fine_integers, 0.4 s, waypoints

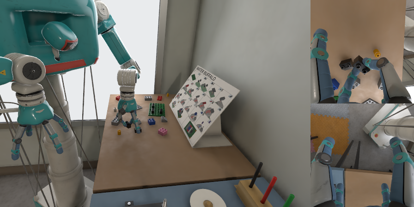R 272 -201 145, 0 1 -100, 0 100 1, 126, tips 0 -73 123, 72 0 123, 0 72 123, -72 0 123. L 331 122 59, 0 -1 -100, -34 -94 1, 8, tips 0 10 122, 83 0 118, 0 -12 123, -84 0 118. Base. Camera 738 -415 478, -41 81 -42, 88 48 6
27221,-20099,14539,-5,31404,162,12610,0,-7255,12322,7238,0,12328,0,7238,12328,-7237,0,12328,33107,12245,5893,30859,-5469,92,846,0,959,12223,8321,0,11799,0,-1227,12269,-8434,0,11799,0,0,0

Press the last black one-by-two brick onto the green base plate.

27206,-20086,14544,-6,31404,158,12610,0,-7253,12323,7235,0,12329,0,7235,12329,-7235,0,12329,33130,16626,6140,28608,-12820,83,0,0,-1915,9849,7721,0,12099,0,2646,8446,-8508,0,11774,12,0,-1
